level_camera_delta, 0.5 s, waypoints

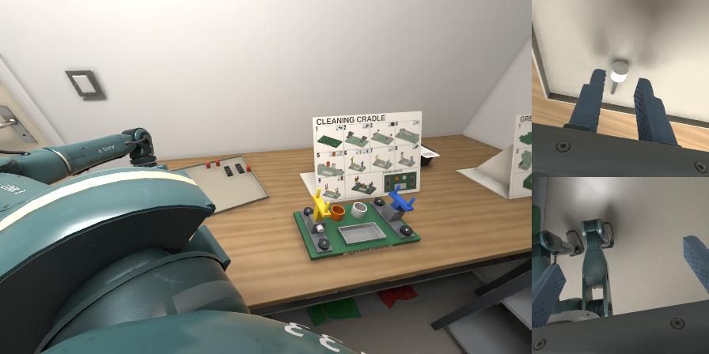R 435 142 -134, 0 100 0, 65 0 -76, 110. L -357 422 417, 16 91 -38, 92 1 40, 28. Base. Head 49 37. Camera 464, 0 60 80, 100 0 0

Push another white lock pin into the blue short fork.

R500500500 L499522500501499500500 B500500500
